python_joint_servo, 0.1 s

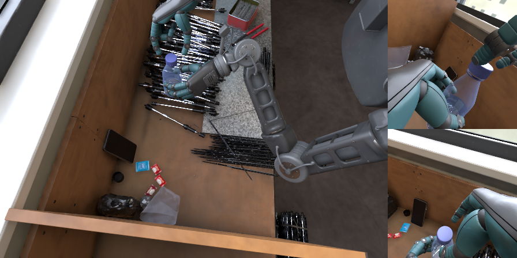R joints 86 21 -71 96 -120 77 -102, 568 73 323, -5 39 -92, 100 6 -3, 33, tips 15 14 124, 15 80 126, 7 44 74, -10 40 66. L joints 21 8 -42 116 -41 -93 126, 572 86 216, 85 -24 -47, -27 -96 0, 42, tips 14 -17 124, 21 -74 125, 4 -75 126, -13 -72 122. Torso joints 286. Base. Camera 468 478 775, 4 -39 -92, -99 -11 0
right.servo_j([1.493, 0.361, -1.241, 1.677, -2.094, 1.338, -1.780])
right.gripper.move(0.033)
right.move_thumb(0.015, 0.014, 0.124)
right.move_index(0.015, 0.080, 0.126)
right.move_middle(0.007, 0.044, 0.074)
right.move_ring(-0.010, 0.040, 0.066)
left.servo_j([0.372, 0.135, -0.737, 2.028, -0.719, -1.624, 2.192])
left.gripper.move(0.042)
left.move_thumb(0.014, -0.017, 0.124)
left.move_index(0.021, -0.074, 0.125)
left.move_middle(0.004, -0.075, 0.126)
left.move_ring(-0.013, -0.072, 0.122)
torso.move(0.286)
base.move(0.000, 0.000, 0.000)

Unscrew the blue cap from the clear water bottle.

right.servo_j([1.603, 0.174, -1.356, 1.554, -2.183, 1.629, -1.523])
left.servo_j([0.390, 0.070, -0.750, 1.948, -0.824, -1.703, 2.248])
left.gripper.move(0.027)
left.move_thumb(0.018, -0.048, 0.116)
left.move_index(0.021, -0.057, 0.121)
left.move_middle(0.004, -0.065, 0.123)
left.move_ring(-0.012, -0.070, 0.122)
